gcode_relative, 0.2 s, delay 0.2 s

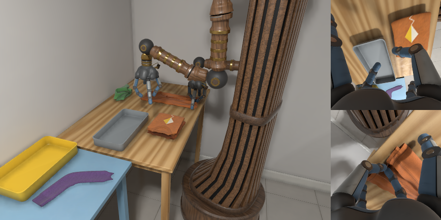R 332 -75 827, 0 0 -100, 94 34 0, 0, tips 0 -9 174, 116 0 177, 0 6 172, -116 0 177. L 418 344 993, 0 0 -100, -65 -76 0, 54, tips 0 37 179, 146 0 158, 0 -37 178, -142 0 161. Base. Camera -483 1291 1580, 55 -69 -47, -77 -63 2

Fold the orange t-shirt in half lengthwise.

T1 G91 G1 X0.7 Y0.3 Z7.0
T1 M100 (thumb) 0.0 1.2 -0.4
T1 M100 (middle) 0.1 -1.0 0.2
T2 G91 G1 X0.0 Y0.0 Z0.0 A0.0 B0.0 C0.0 S54.7
